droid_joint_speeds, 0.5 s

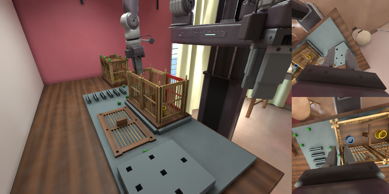R joints -5 34 26 111 2 16 3, 350 -161 966, -13 0 -99, 0 100 0, 24. L joints 26 23 22 111 0 23 -72, 366 340 1045, 1 0 -100, 71 71 0, 34. Torso joints 849. Base. Camera 650 434 1137, -45 -79 -43, -86 51 -3

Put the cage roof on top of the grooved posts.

[-0.08, -0.16, -0.14, -0.01, 0.00, 0.28, 0.09, 0.64, 0.00, 0.00, 0.00, 0.00, 0.00, 0.00, 0.00, 0.63, 0.000, 0.000, 0.000, 0.000]
